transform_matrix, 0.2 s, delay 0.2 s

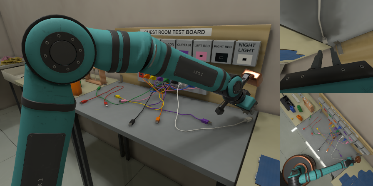R 934 -74 61, 73 -8 -68, 10 99 0, 27. Camera 208 -393 446, 47 79 -39, 85 -53 -5
matrix: -0.678 0.104 0.727 0.934 0.071 0.995 -0.076 -0.074 -0.731 0.000 -0.682 0.061; gripper: 0.027

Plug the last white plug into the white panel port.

matrix: -0.678 0.105 0.728 0.947 0.071 0.995 -0.077 -0.075 -0.732 0.000 -0.682 0.019
